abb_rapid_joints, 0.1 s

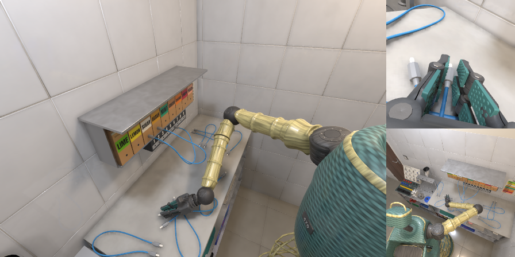R joints 71 55 68 120 -14 56 104, 716 -185 30, 87 18 -45, 20 -98 0, 16. Torso joints 781. Base. Camera 501 319 919, 10 -81 -57, -99 -10 -2
MoveAbsJ [70.7,55.0,68.0,120.3,-14.4,56.2,103.5], vmax, fine, tool0;
g_MoveTo 16.3;
Set_torso [780.7];
Set_base [0.0,0.0,0.0];

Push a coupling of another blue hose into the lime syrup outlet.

MoveAbsJ [70.8,54.9,67.8,120.1,-13.9,56.0,103.3], vmax, fine, tool0;
g_MoveTo 8.3;
